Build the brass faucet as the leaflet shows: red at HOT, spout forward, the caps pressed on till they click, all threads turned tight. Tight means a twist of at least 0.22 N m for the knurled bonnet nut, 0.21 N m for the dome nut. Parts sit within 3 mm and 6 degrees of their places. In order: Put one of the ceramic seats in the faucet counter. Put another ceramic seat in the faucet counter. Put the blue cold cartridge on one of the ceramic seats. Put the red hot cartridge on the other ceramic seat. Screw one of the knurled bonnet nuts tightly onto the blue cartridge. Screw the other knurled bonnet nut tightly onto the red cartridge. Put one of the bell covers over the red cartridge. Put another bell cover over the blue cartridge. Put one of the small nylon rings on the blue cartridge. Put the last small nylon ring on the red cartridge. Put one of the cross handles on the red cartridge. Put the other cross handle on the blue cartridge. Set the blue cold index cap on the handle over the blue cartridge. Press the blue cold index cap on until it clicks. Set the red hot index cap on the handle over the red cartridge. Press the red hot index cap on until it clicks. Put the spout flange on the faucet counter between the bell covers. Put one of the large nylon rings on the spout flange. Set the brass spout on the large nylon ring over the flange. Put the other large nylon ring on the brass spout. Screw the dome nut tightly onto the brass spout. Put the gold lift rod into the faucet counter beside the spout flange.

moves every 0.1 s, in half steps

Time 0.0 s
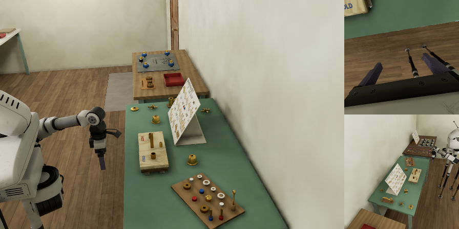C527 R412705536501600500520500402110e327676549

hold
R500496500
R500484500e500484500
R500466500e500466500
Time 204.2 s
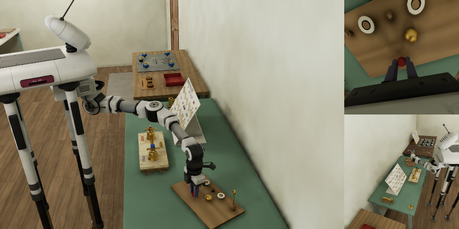C527 R514742519500600499543499410022e471674598

R488454584500506500500
R485466601500506500500
R483472605501508502500
R483474605501508502500
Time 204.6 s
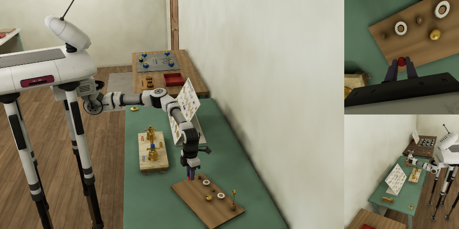C527 R511733541501600499537499407022e476667622

R484474606501508502500
R484476606501508502500
R482476606501508502500
R479476605501508502500
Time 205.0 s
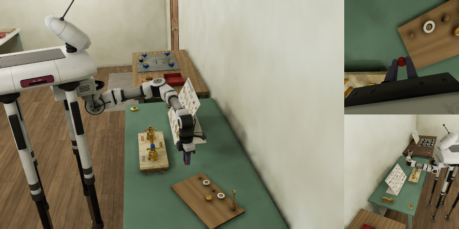C527 R508729561501600499533499405022e475662645

R476476605501506502500
R470476604500506500500
R465478603500508500500
R461480601501508502500
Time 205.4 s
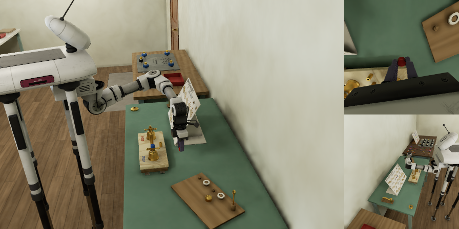C527 R502724583501600499528498404022e468657667

R457480599501508502500
R450482596501508502500
R445482592501508502500
R438484590501506502500
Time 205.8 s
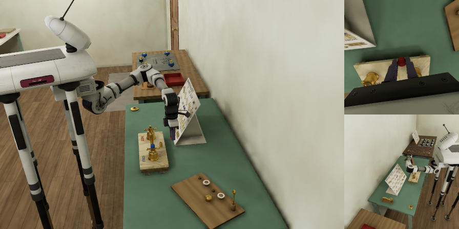C527 R490719606501600499521499402022e455654687

R433486586501506502500
R430488581500508503500
R426488579500508503500
R425490577500508500500
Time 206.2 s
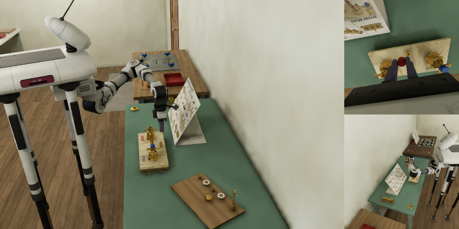C527 R476717622500600499517499401022e437653703

R424490576500508500500
R431492568501506502500
R442496560501506502500
R461506542
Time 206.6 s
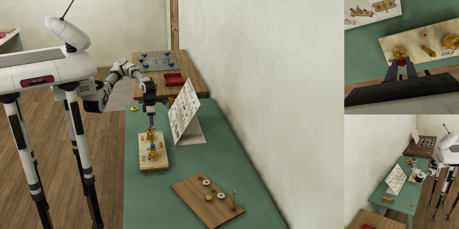C527 R460715638501600499511499401022e415655715

R479516522
R491514509
hold
hold
hold
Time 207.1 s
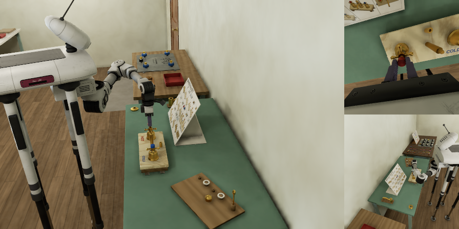C527 R459717639500600499511499401022e411657716

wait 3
R503504498
R506508498
R504512499
R502512499
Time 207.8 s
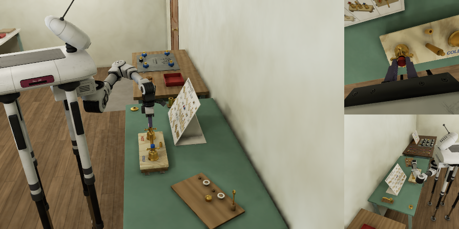C527 R459719639500600499511499401022e412657716

R499512498
R500512500
R500508500
R500502500
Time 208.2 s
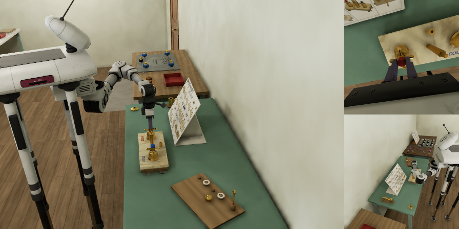C527 R459721639500600499511499401022e412658716

hold
hold
R500500500500502500513
hold
R500500500500500500500
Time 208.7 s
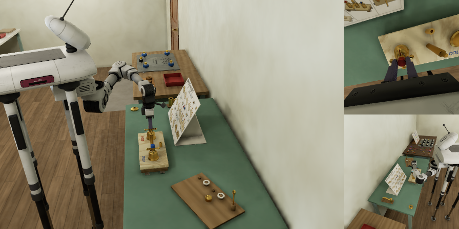C527 R459721639500600499510499401030e412658716

hold
hold
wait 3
R500486500
R500474500500500500472
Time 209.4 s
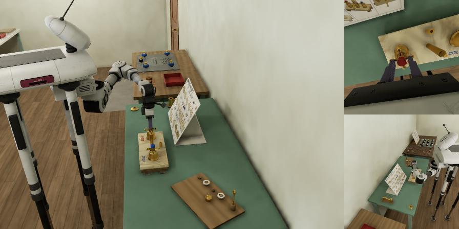C527 R459721639500600499510499401035e412658716

R500480500
R499492498
hold
R500502500
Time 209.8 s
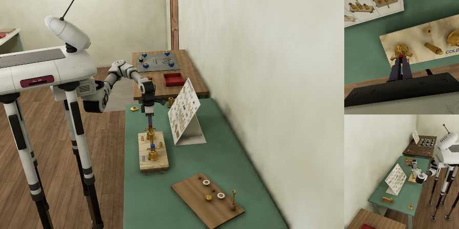C527 R459717639500600499510499401004e412657716

R500506500
R500512500
R500516500
R500518500
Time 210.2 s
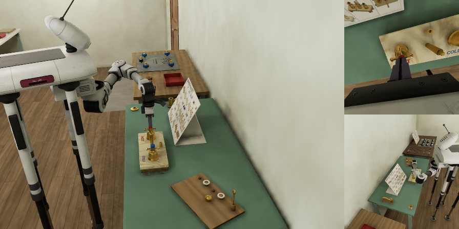C527 R459719639501600499510499401004e412657716

R500526500
R500532500
R500532500
hold
hold
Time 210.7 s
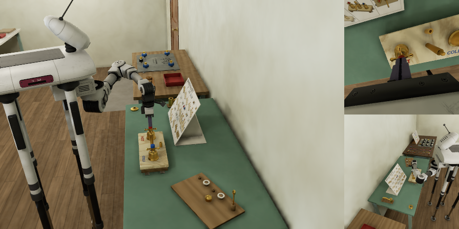C527 R459719639501600499511499401004e412657716

hold
hold
R501504502
R499478508500496503540
R488464538500482500540
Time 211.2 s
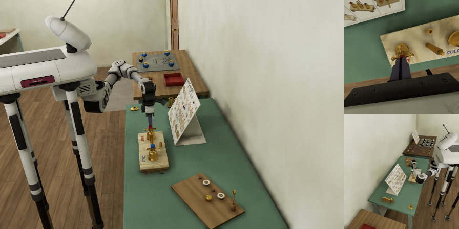C527 R459717640500600499512499401004e411657716

R473468573500470500540
R467492596500464500540
R468514601500464500540
R466522602500464500540
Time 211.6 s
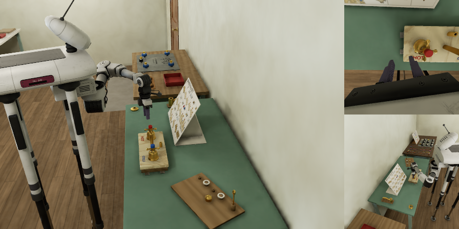C527 R452716661501600499538499408047e387658720

R466522602501464502535
R466522602501464502500
R466522602500466500500
R465522600500466500500
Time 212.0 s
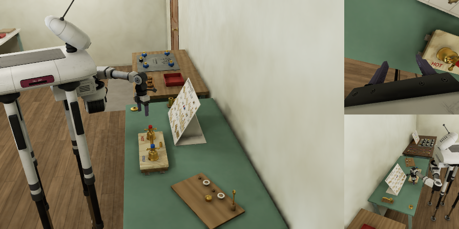C527 R445720682501600498561498421074e364663718

R468522601501464502500
R468522601501464502500
R468522601501464502500
R466520602502464499500
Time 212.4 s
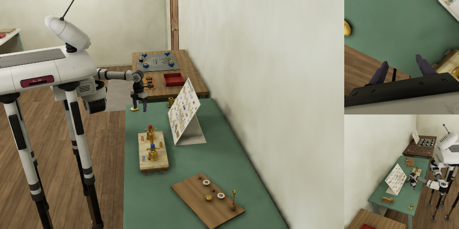C527 R439724702500600498578499437074e350667714

R465520600502464499500
R467522599501464502500
R468522601501464502500
R468522601501466502500
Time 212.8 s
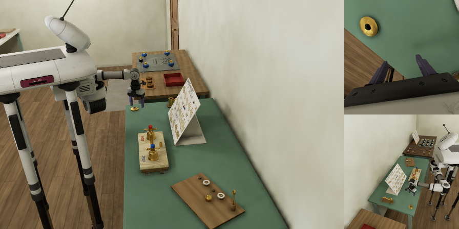C527 R431729726500600499593499464074e343669710

R467522599500466500500
R468520601502464499500
R467520599503464500500
R470522590501468502500
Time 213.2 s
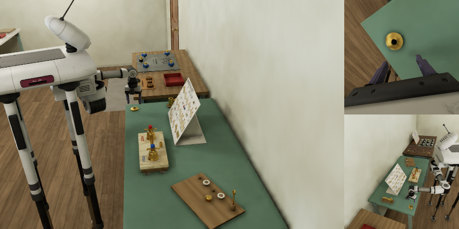C527 R425733745500600499599500486074e342671710

R477522575500472500500
R486522549502480499500
R493522525503490500500
R497514510501496502500
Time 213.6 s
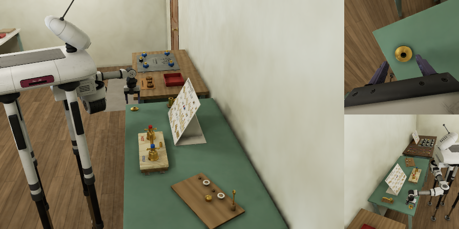C527 R421739757500600499600500501074e344673711

R501506504
hold
hold
hold
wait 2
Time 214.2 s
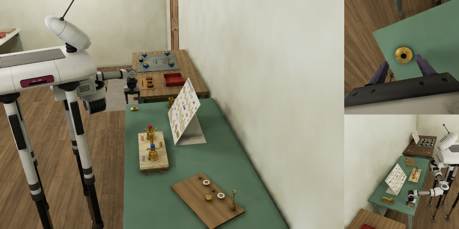C527 R422739757500600499600500502074e345674711

R505520497502500499500
R508540494
R507546495
R503540498502500499500
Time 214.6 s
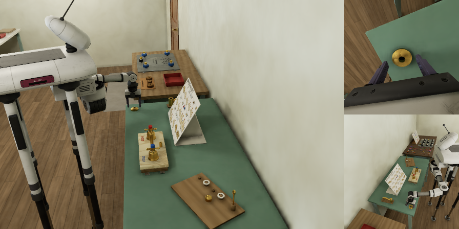C527 R423745756500600500600500502074e345677712

R502532499
R500520500
R500510500
hold
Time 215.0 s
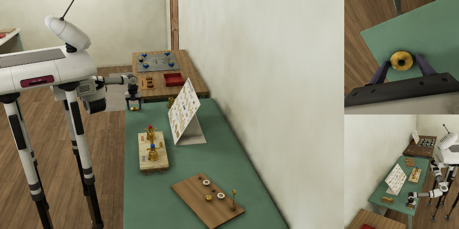C527 R423750756501600500600499502074e345679712

hold
R500500500500500500472
hold
hold
hold
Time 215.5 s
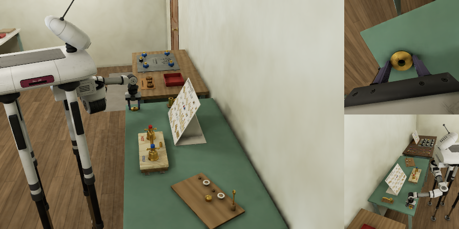C527 R423750756501600500600499502057e345679712

hold
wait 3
R501472494500492500500
R504444488500484500500
R511430463500474500500
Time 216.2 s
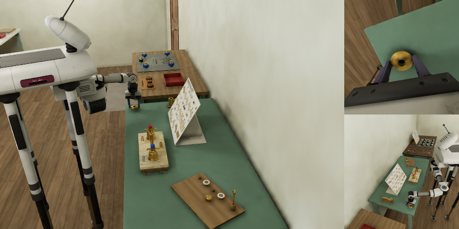C527 R423745755501600500600499508057e344676711

R518434439500466500500
R524448420500464500500
R526464408500462500500e491484494
R527474406500462500500
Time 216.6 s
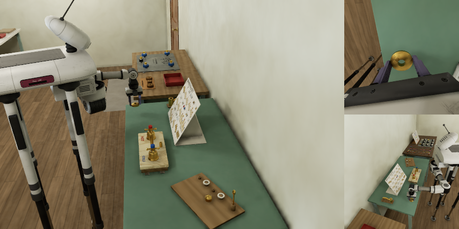C527 R428733739501600501594499533057e342670710

R527478406499462498500
R528478404499460498500
R527480403499460498500
R530480403500462500500
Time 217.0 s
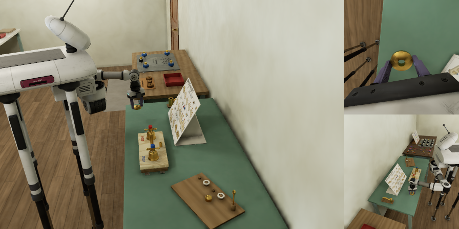C527 R433729718501600501581499559057e343667710

R530480403500462500500
R528478404499460498500
R527478403499460498500
R527478403499462498500
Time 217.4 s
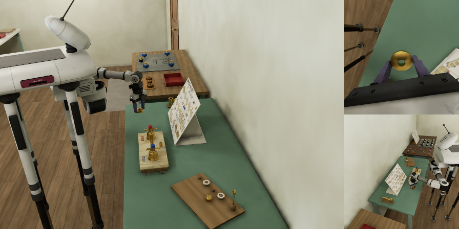C527 R439724697501600501560499580057e350661713

R528478404499462498500e559478517
R528480404499460498500
R528480404499460498500
R528478404499460498500
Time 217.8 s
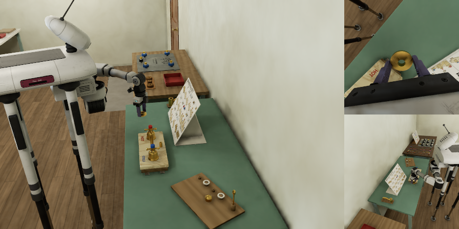C527 R445720676501600501535499594057e364655716

R530478403499462498500
R529478402498462501500
R529478402497460500500e606460494
R527480403499460498500e613488497
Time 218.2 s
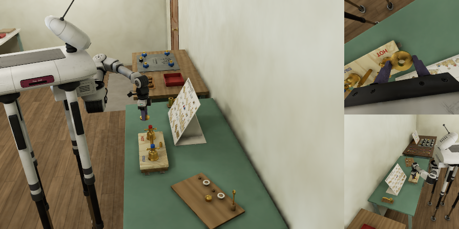C527 R451715655501600501507499600057e385646717

R527480403499460498500e618494490
R528478404499460498500e624500481
R530478403499460498500e622494468
R529480402499462498500e623500460
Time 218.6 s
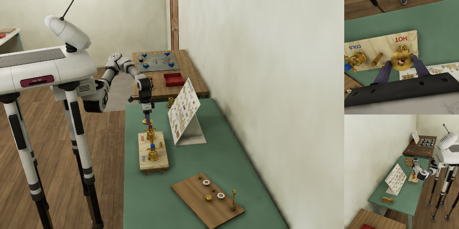C527 R457711635501600501478500598057e412644713

R527484406499462498500e615494448
R523498415499464498500e605508451
R520516427497468500500e587516453
R512526455498478501500e554512469
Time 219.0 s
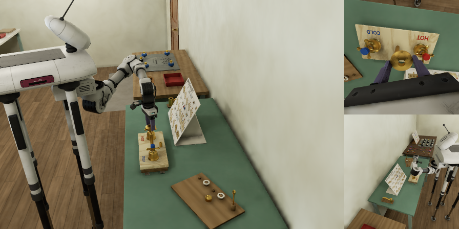C527 R462710616501600500454500589057e434646702

R506526481500486500500e526506484
R502516496
hold
hold
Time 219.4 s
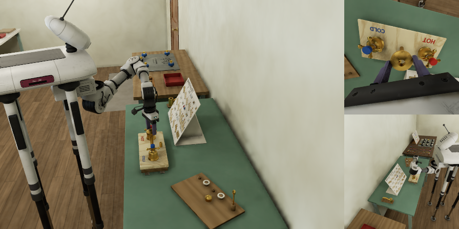C527 R462714614501600501448500586057e438646700

hold
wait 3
R497506502498500501500
R494514502497500502500
R496520501497500502500
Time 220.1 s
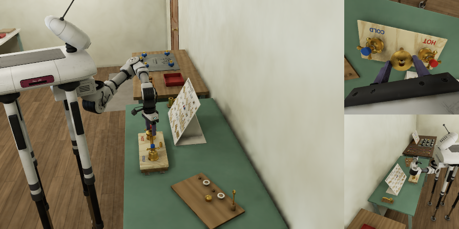C527 R462716614500600499449501586057e437648701

R498524501
R500522500
R500518500
R500526500
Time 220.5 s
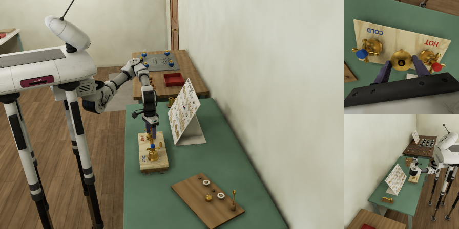C527 R461721614500600499448501586057e438650701

R500538500
R500548500
R502550499
R500548500
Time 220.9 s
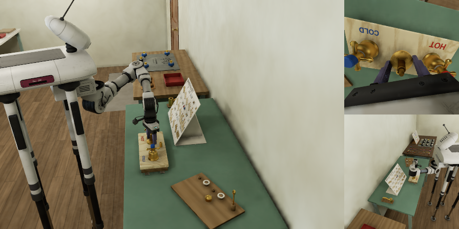C527 R462731614499600499448501586057e440654701

R500542500
R500530500
R500518500
R500508500
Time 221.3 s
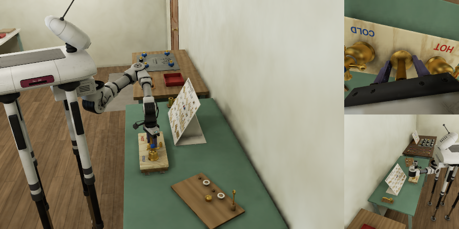C527 R462737614499600499449501586057e442657700

hold
hold
R500500500500500500513
hold
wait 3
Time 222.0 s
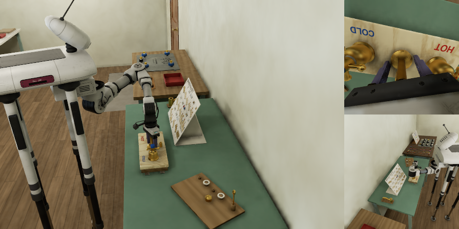C527 R462737614500600499449501586070e442657700

hold
hold
hold
R500470500500494500479
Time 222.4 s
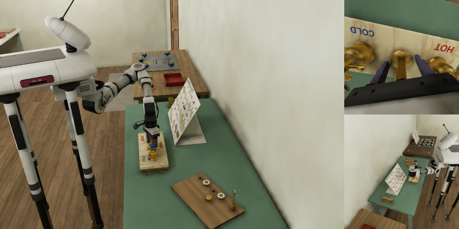C527 R462737614500600499449501586070e442657700

R500436500500486500500
R500410497500478500500
R504400492500472500500
R515406472500470500500
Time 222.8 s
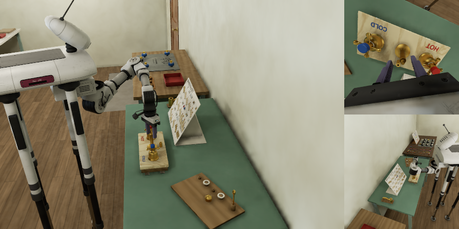C527 R462720613500600499436501577049e438648700

R528426449500470500500e542482456
R544470427501468502500e577514439
R558510415500468500500e584514421
R568528416500468500500e575506415
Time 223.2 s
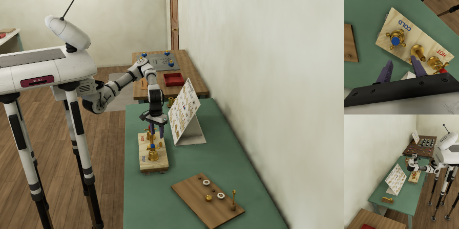C527 R472713597500600499419500558049e451647688

R573528419500470500500e566510417
R577526422499470498500
R578526423499468498500
R579526425499468498500
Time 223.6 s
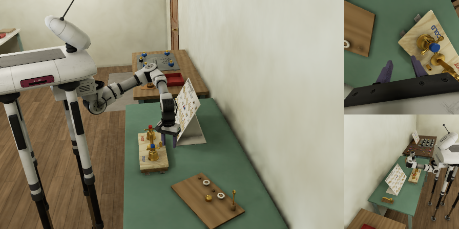C527 R489718580499600499407500537049e464649670

R582526425500470500500
R582526425500470500500
R580526426500468497500
R581526428500468497500e525518407
